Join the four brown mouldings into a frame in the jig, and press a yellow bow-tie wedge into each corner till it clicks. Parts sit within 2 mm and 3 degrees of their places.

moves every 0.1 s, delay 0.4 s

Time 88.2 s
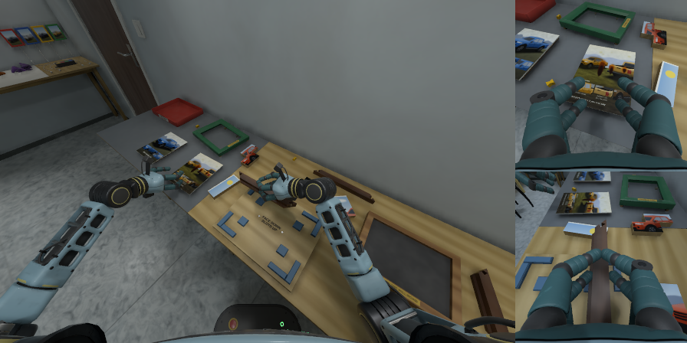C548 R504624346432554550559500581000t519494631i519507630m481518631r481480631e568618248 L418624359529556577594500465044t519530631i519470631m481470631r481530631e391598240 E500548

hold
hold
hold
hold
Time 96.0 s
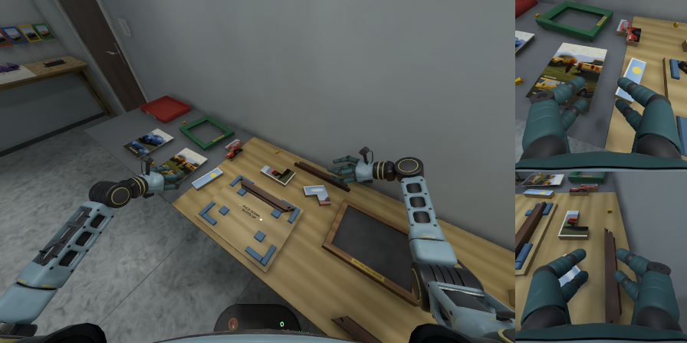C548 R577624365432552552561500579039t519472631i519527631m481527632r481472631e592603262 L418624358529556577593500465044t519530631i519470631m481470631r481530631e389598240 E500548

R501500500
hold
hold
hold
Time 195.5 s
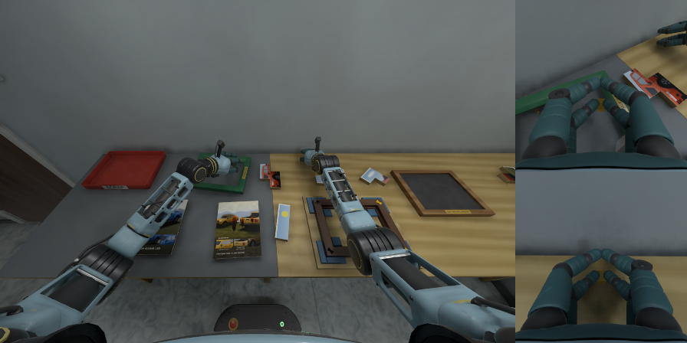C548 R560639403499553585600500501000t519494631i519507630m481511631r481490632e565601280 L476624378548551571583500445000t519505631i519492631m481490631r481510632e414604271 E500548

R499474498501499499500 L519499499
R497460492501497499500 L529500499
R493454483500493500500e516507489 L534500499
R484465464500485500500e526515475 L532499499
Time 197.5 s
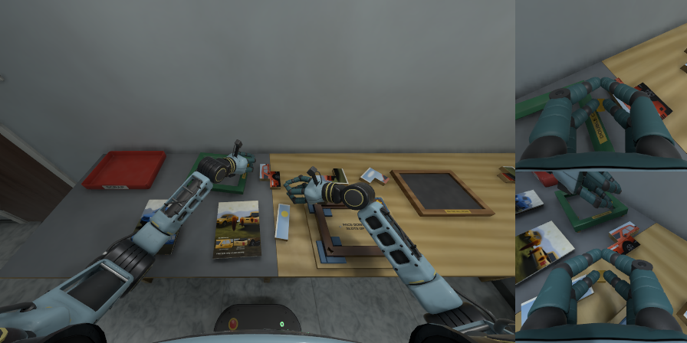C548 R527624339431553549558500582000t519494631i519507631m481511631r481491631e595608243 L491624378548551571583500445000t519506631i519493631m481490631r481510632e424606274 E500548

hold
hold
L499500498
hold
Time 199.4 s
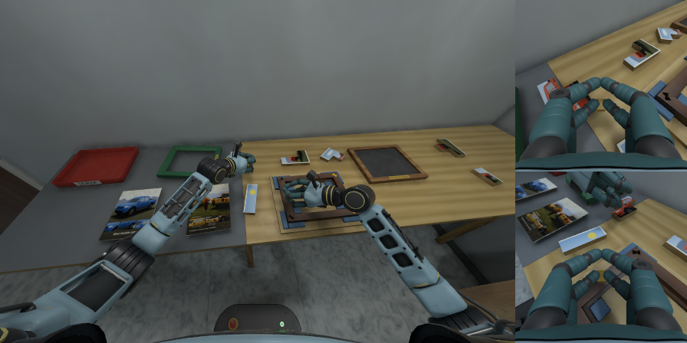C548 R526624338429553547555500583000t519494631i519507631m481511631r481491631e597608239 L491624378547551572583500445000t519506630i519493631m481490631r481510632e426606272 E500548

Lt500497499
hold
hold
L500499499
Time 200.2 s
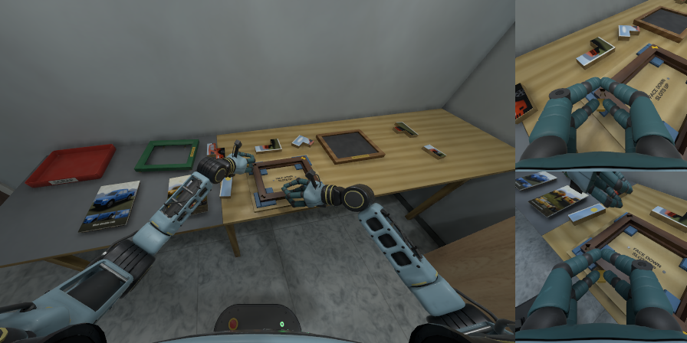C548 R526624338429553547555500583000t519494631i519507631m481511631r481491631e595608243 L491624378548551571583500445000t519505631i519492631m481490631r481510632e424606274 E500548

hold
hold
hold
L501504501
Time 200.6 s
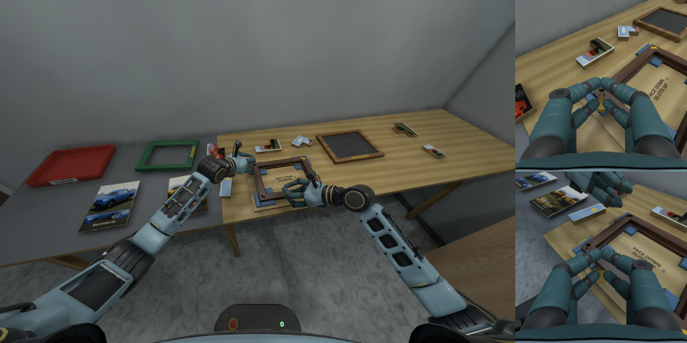C548 R526624338429553547555500583000t519494631i519507631m481511631r481491631e595608243 L491624378547551572583500445000t519505630i519492631m481490631r481510632e424606274 E500548

L503509503
L504511504
L503510503500501500500
L501507502
hold
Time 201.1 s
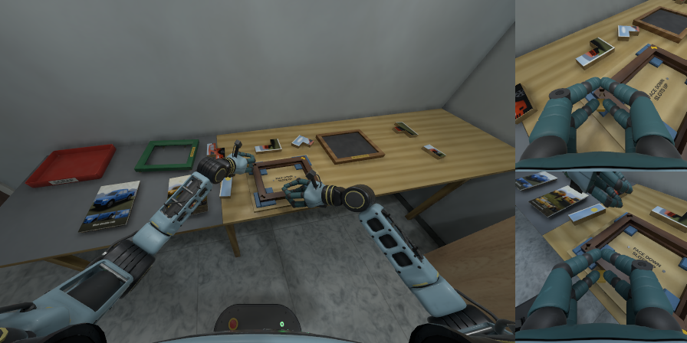C548 R526624338429553547555500583000t519494631i519507631m481511631r481491631e595608243 L491625378548551572583500445000t519505630i519492631m481490631r481510632e425606275 E500548

hold
L500499499
hold
hold
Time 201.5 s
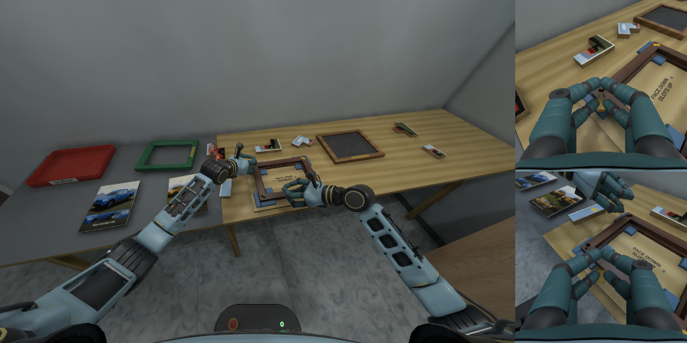C548 R526624338429553547555500583000t519494631i519507631m481511631r481491631e595608243 L492628380548551571583500444000t519505630i519492631m481490631r481510632e426606275 E500548

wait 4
L504500504
L508500510
L511501515
L511502515
L509502511
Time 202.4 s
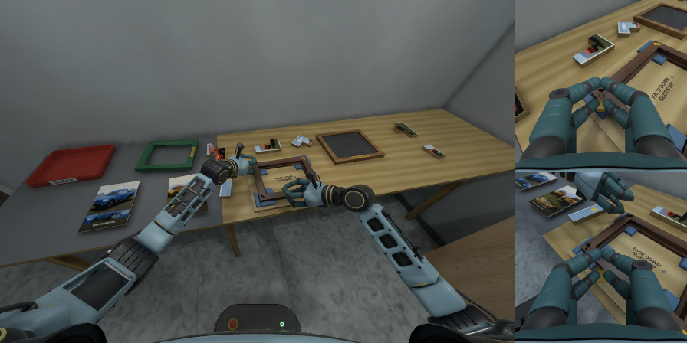C548 R526624338429553547555500583000t519494631i519507631m481511631r481491631e595608243 L492628380548551571583500444000t519505630i519492631m481490631r481510632e426606275 E500548

L505502505
L502502501i500503498
L499503499
L499504499
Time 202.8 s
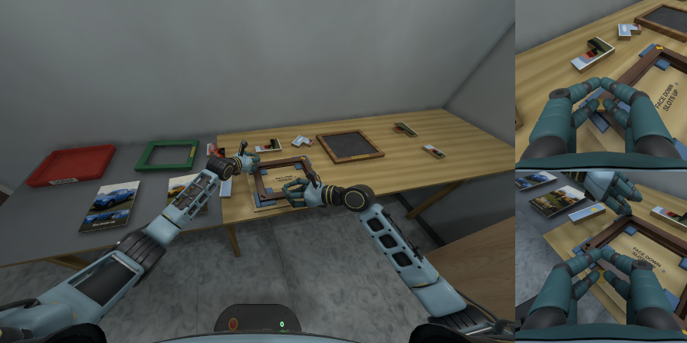C548 R526624338429553547555500583000t519494631i519507631m481511631r481491631e595608243 L496629385548551571583500444000t519505630i519492631m481490631r481510632e430604279 E500548

L499504499i500503499
L500503499
L500503499
hold
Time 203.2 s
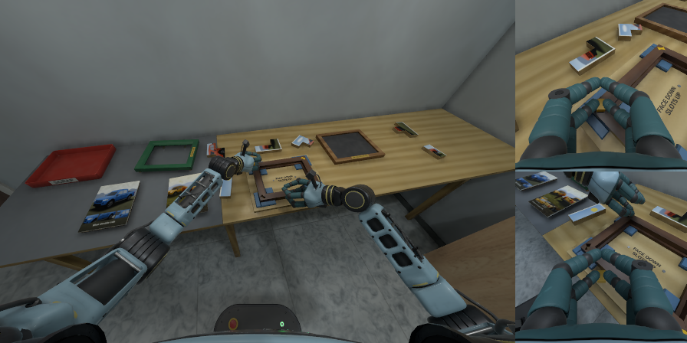C548 R526624338429553547555500583000t519494631i519507631m481511631r481491631e595608243 L497630386548551571583500444000t519505630i519492630m481490631r481510632e432603280 E500548

hold
hold
hold
Lt500502500i500500499m500504498r500496498
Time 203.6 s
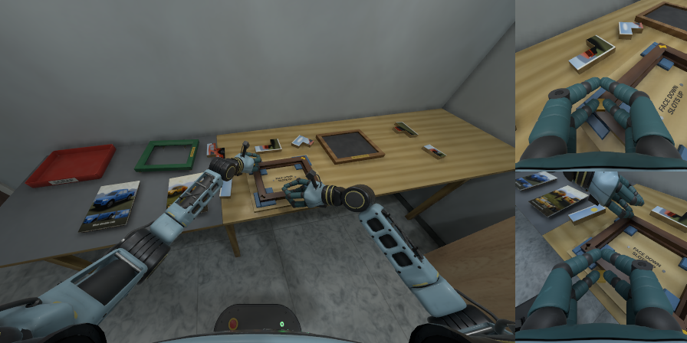C548 R526624338429553547555500583000t519494631i519507631m481511631r481491631e595608243 L497632386548551571583500444000t519505630i519492630m481490631r481510632e432603280 E500548

Lt500508500i500494500m500498499r500502499
Lt500512501i500491501m500494500r500507500
Li500491501m500494500r500507500
Lm500494500r500507500
Lt500502500i500497500m500497500r500506500
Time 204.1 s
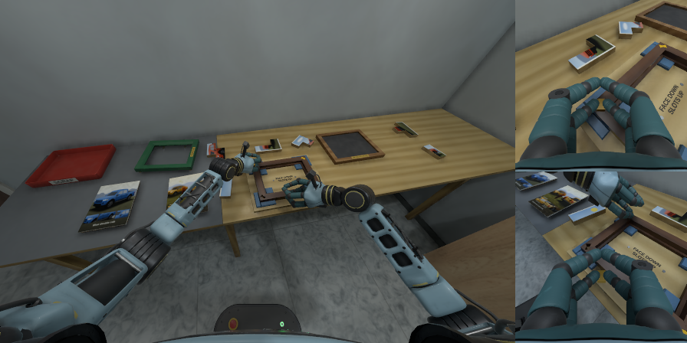C548 R526624338429553547555500583000t519494631i519507631m481511631r481491631e595608243 L497632386548551571583500444000t519506630i519492630m481490631r481510632e432603280 E500548

Lt500500499i500499500r500505500
L499499499t500499500
L499496499i500501500
L499494499
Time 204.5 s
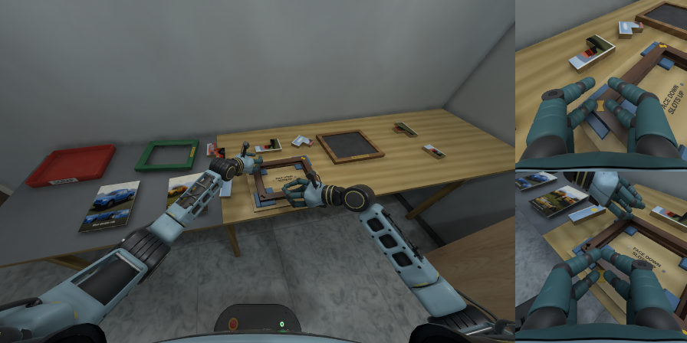C548 R526624338429553547555500583000t519494631i519507631m481511631r481491631e595608243 L497632386548551571583500444018t519517631i519483631m481484631r481516631e432603280 E500548

L500494499r500499500
L500496499r500498500
Lr500497500
hold
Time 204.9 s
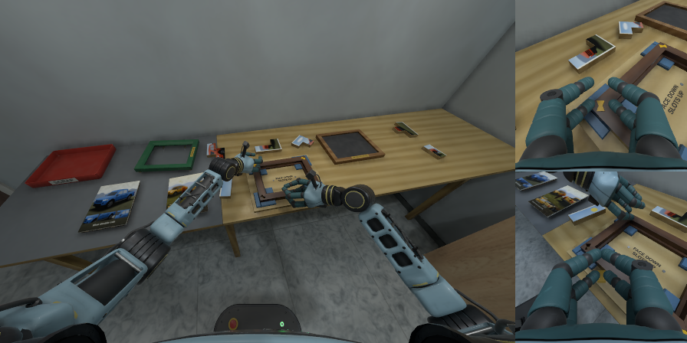C548 R526624338429553547555500583000t519494631i519507631m481511631r481491631e595608243 L497631386548551571583500444018t519517631i519483631m481483631r481519631e432603280 E500548

hold
L495499501
L490500502
L487500504
L488502503
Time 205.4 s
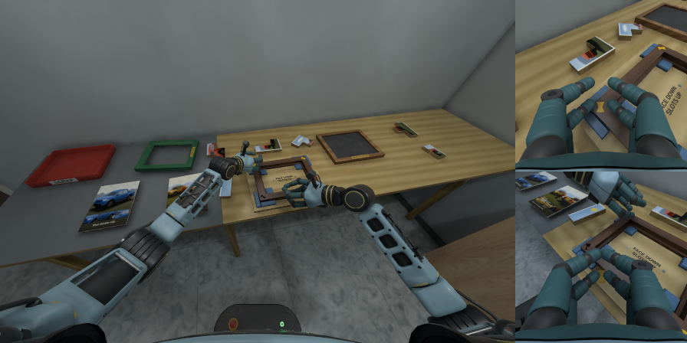C548 R526624338429553547555500583000t519494631i519507631m481511631r481491631e595608243 L497630386548551571583500444017t519516631i519484631m481483631r481517631e432603280 E500548

L492503502
L496504500
L499505499
L500507499
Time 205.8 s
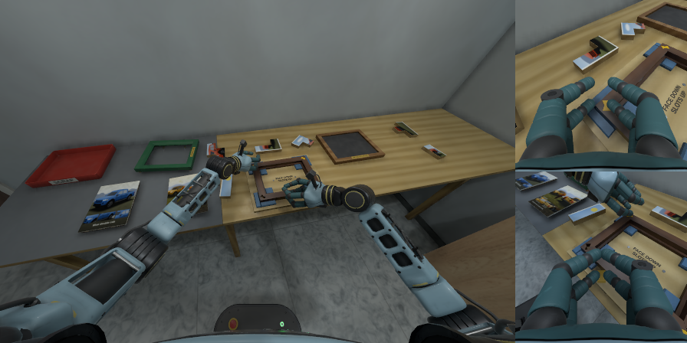C548 R526624338429553547555500583000t519494631i519507631m481511631r481491631e595608243 L494631387548551571583500444017t519516631i519484631m481483631r481517631e431603280 E500548

L500509499
L499511499500500500500
Lr500502501
L498511499
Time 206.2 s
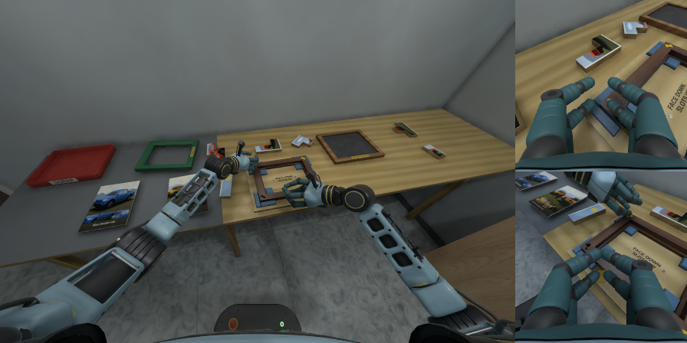C548 R526624338429553547555500583000t519494631i519507631m481511631r481491631e595608243 L493632388548551571583500444017t519516631i519484631m481483631r481516631e430603281 E500548

hold
Lr500503502
hold
R498500501 L498508499t500506500i500494500m500494500r500510502
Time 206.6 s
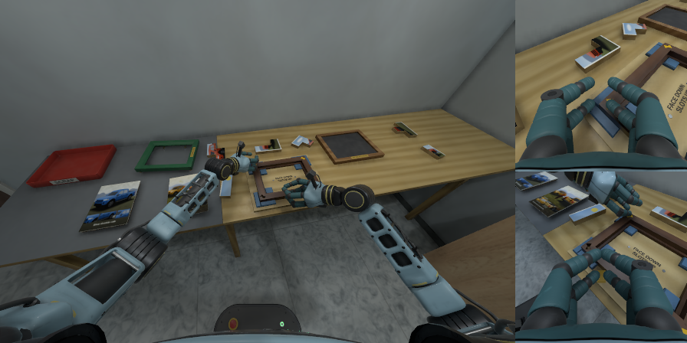C547 R526624339429553547555500583000t519494631i519507631m481511631r481491631e595608244 L493632388549549572583499444017t519516631i519484631m481483631r481515630e431603281 E500548

R491502501 L499499499t500515500i500485500m500486500r500521502
R483504501 L498487498r500524501
R476505501 L491473491499500502500r500526501e485499498
R473505499 L480462483499498501500r500514500
R472506499500501500500 L463466471498496502500r500499500
R472506499 L450474463497495502500r500493500
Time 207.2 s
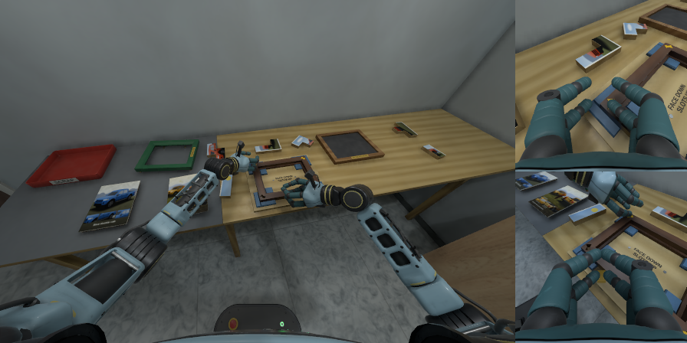C548 R524624339429553547555500583000t519494631i519507631m481511631r481491631e594608244 L493632388549550571583499444033t519525632i519476631m481476631r481520631e431603281 E500548

R475506500 L443481459496495502500
R479505500 L442484459496495502500
R486503500 L447486462496495502500r500497500e455494469
L453488466496496503500
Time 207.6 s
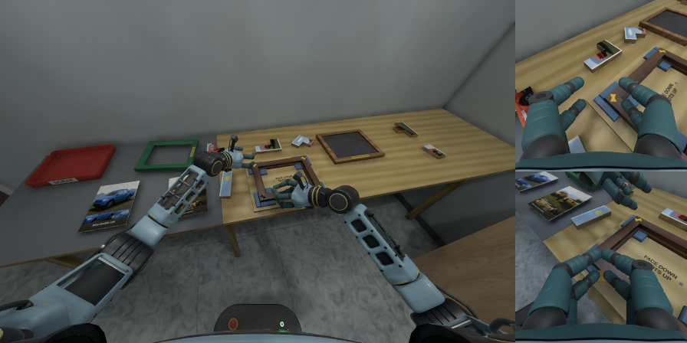C548 R515626339430553547556500583000t519494631i519507631m481511631r481491631e590611245 L485621381546553572584500446046t519531631i519469631m481469631r481538632e423603278 E500548

L463490472497497502500
L473493479498498502500
L484496488498498501500
hold
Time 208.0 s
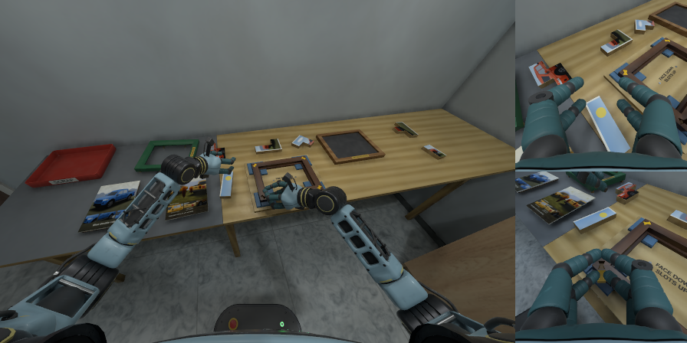C548 R509628339430553547556500583000t519494631i519507631m481511631r481491631e585613247 L464616367539557572588500452047t519531631i519469631m481469631r481532632e404603264 E500548

L498499498
L500499499500500500500
hold
hold
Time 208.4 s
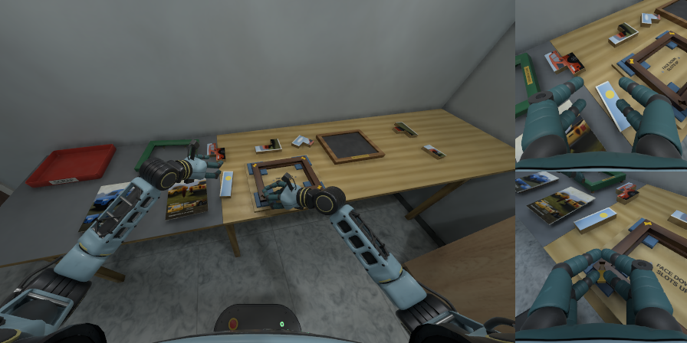C548 R509628339430553547556500583000t519494631i519507631m481511631r481491631e585613248 L456614362537560571589500454047t519531631i519469631m481469631r481531632e398601259 E500548

hold
L500500499
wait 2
R496500503
R491501506
R486502509
R485502510
R489502508
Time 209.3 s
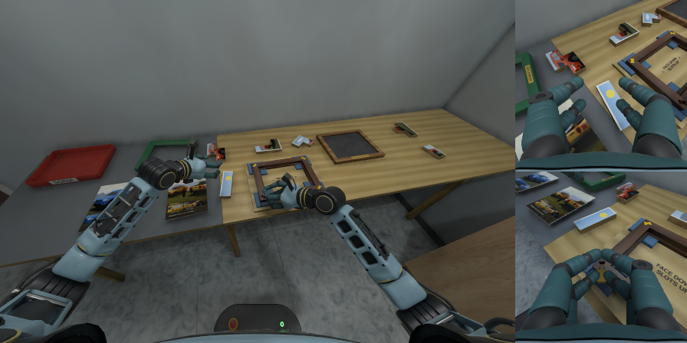C548 R509628339430553547556500583000t519494631i519507631m481511631r481491631e585613247 L456614362537560571589500454047t519531631i519469631m481469631r481531632e398601259 E500548

R494503504
R498503500
R500503499
R500503499
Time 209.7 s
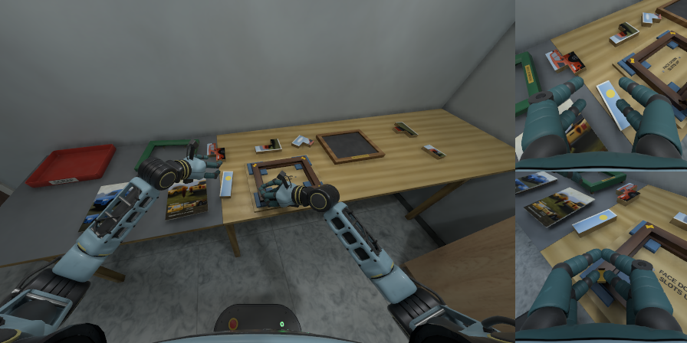C548 R505629342430553547556500583000t519494631i519507631m481511631r481491631e581614251 L456614362537560571589500454047t519531631i519469631m481469631r481531632e398601259 E500548

R500503499
R500504499
R501503499
R501502499
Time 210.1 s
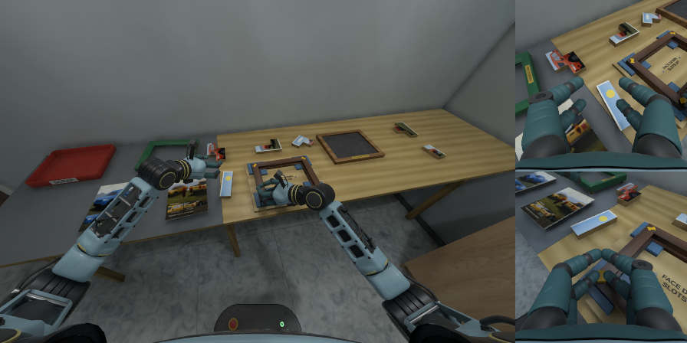C548 R503630343430553547556500583000t519494631i519507631m481511631r481491631e580614252 L456614362537560571589500454047t519531631i519469631m481469631r481531632e398601259 E500548

hold
hold
hold
hold
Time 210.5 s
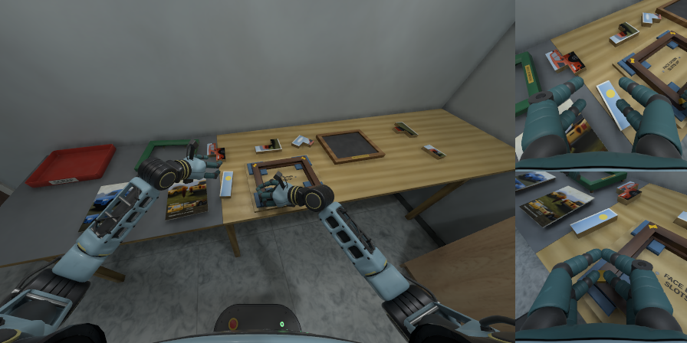C548 R503632343430553547556500583000t519494631i519507631m481511631r481491631e580614251 L456614362537560571589500454047t519531631i519469631m481469631r481531632e398601259 E500548

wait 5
Rt500499499i500499499m500497498r500503498
Rt500494500i500505500m500502499r500498499
Rt500490501i500509501m500505500r500493500
Rt500491501i500509501m500506500r500493500
Rm500506501r500493501
Rr500494500
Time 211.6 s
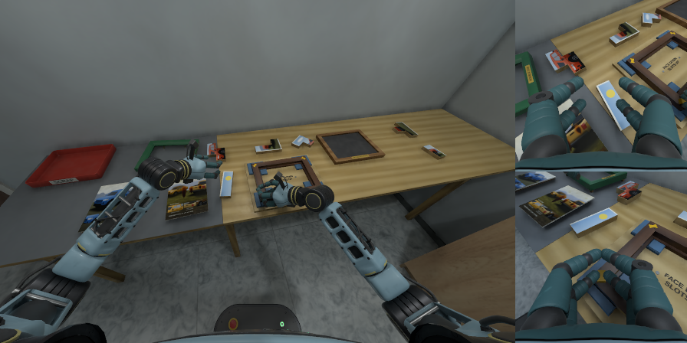C548 R503632343430553547556500583000t519494630i519507631m481511631r481490631e580614251 L456614362537560571589500454047t519531631i519469631m481469631r481531632e398601259 E500548

Rm500504501r500498500
Rm500504501
R500497500r500501500
R500495500
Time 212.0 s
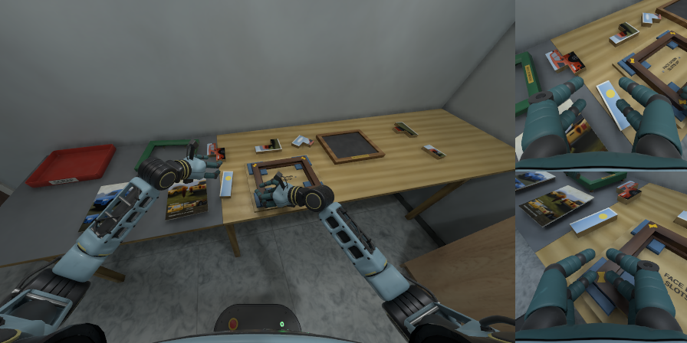C548 R503632343430553547556500583016t519484631i519516631m481515631r481484631e580614251 L456614362537560571589500454047t519531631i519469631m481469631r481531632e398601259 E500548

R500494499
Rm500499500
Rm500498500
hold
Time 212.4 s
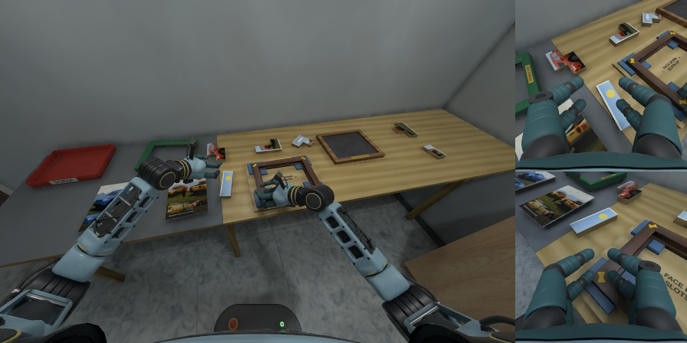C548 R503631344430553547556500583017t519483631i519516631m481519631r481483631e580614252 L456614362537560571589500454047t519531631i519469631m481469631r481531632e398601259 E500548

hold
R499500495
R497500490
R496500487
R496501487
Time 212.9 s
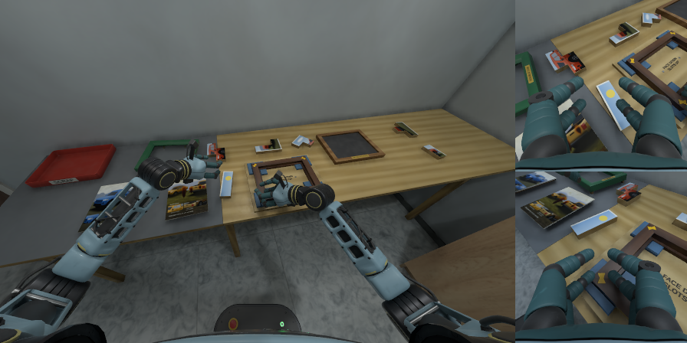C548 R503630343430553547556500583017t519483631i519517631m481517632r481483631e580614252 L456614362537560571589500454047t519531631i519469631m481469631r481531632e398601259 E500548

R498503491
R499505496
R500506498
R500507499
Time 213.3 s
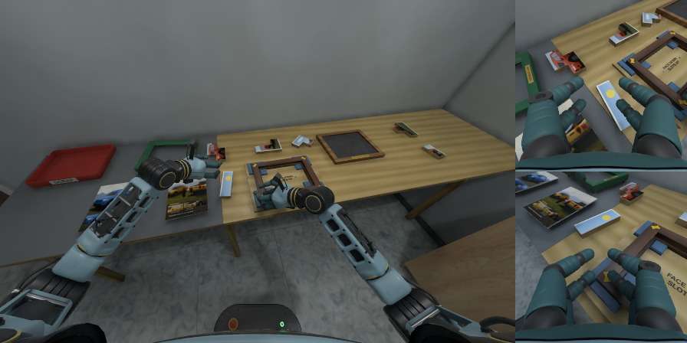C548 R502630341430553547556500583017t519483631i519517631m481517632r481483631e580614250 L456614362537560571589500454047t519531631i519469631m481469631r481531632e398601259 E500548

R500509499
R500512499
hold
hold
